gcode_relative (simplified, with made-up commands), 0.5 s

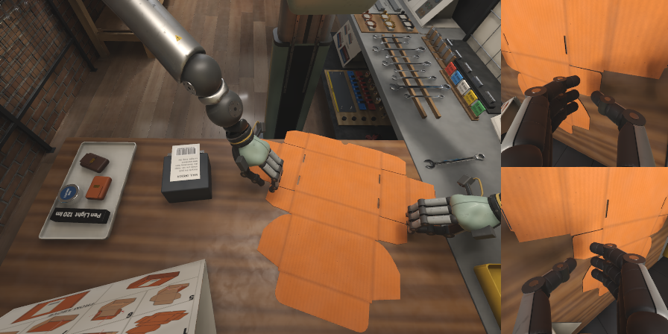R 527 -200 59, 30 42 -86, 25 83 50, 20, tips 0 -21 144, 23 17 146, 0 17 146, -23 17 146. L 664 158 56, -8 -49 -87, 38 78 -49, 17, tips 0 19 144, 23 -16 146, 0 -16 146, -23 -16 146. Base. Camera 814 -270 612, -52 4 -86, 6 100 2

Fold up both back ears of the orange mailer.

T1 G91 G1 X-0.3 Y1.5 Z-15.8 A0.0 B0.0 C0.0 S20.0
T1 M100 (thumb) 0.0 -3.2 2.8
T1 M100 (index) 0.0 3.8 1.0
T1 M100 (middle) 0.0 3.8 1.0
T1 M100 (ring) 0.0 3.8 1.0
T2 G91 G1 X2.7 Y2.8 Z-15.9 A-0.2 B-0.4 C0.5 S19.8
T2 M100 (thumb) 0.0 2.0 2.1
T2 M100 (index) 0.0 -2.5 0.7
T2 M100 (middle) 0.0 -2.5 0.7
T2 M100 (ring) 0.0 -3.7 0.7
